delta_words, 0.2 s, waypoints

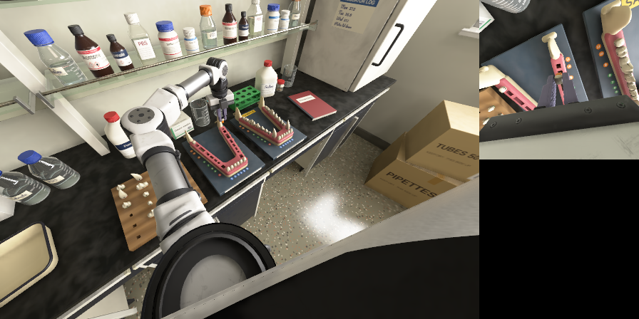R -84 485 627, 0 100 0, 89 0 46, 14. Base. Camera 611, 0 79 61, 100 0 0

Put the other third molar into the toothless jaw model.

R left 2 down 33 tipaway 0 close 4 B500500500
